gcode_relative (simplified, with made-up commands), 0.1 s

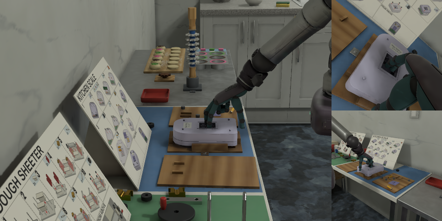R 410 141 61, 1 0 -100, 97 26 1, 88, tips 14 -5 124, 24 98 125, 6 98 125, -10 41 61, -22 41 55. Base. Camera 60 1636 641, 33 -89 -33, -94 -34 -2

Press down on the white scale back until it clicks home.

G91 G1 X0.0 Y0.0 Z1.0 A0.0 B0.0 C0.0 S87.2
M100 (index) 0.1 -1.2 0.2
M100 (ring) 0.0 -0.2 2.1
